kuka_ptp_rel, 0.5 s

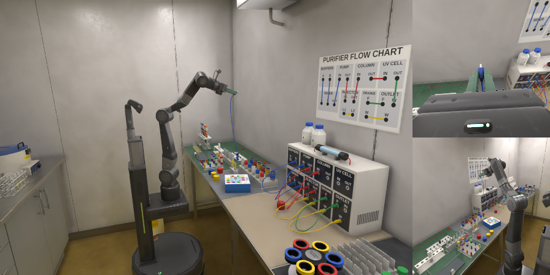R joints 32 8 32 29 78 -19, 490 -213 594, 92 -2 -39, -3 -100 0, 13. Torso joints 306. Base. Camera -124 -1673 683, 27 94 -23, 96 -28 -4

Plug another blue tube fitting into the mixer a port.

PTP_REL {A1 10.38, A2 7.06, A3 -9.76, A4 8.58, A5 6.74, A6 -3.99}
GRIP(0.0)
